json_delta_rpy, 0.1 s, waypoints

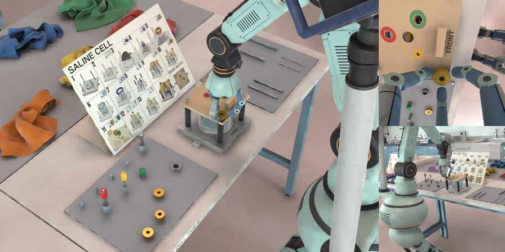R 363 -9 137, 1 0 -100, -92 39 -1, 37, tips 0 -27 147, 23 13 146, -23 13 147. Base. Camera -181 870 1100, 43 -57 -70, -80 -60 -1

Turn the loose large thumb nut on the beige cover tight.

{"arm": {"position": {"x": 0.0, "y": -0.1, "z": 0.3}, "rotation": {"roll": 0.1, "pitch": 0.1, "yaw": 11.8}, "thumb": {"thumb_x": 0.0, "thumb_y": 0.3, "thumb_z": 0.0}, "index": {"index_x": 0.5, "index_y": 0.2, "index_z": 0.1}, "middle": {"middle_x": -0.3, "middle_y": -0.2, "middle_z": 0.2}}, "base": {"forward": 0.1, "left": -0.2, "turn_left": 0.0}}
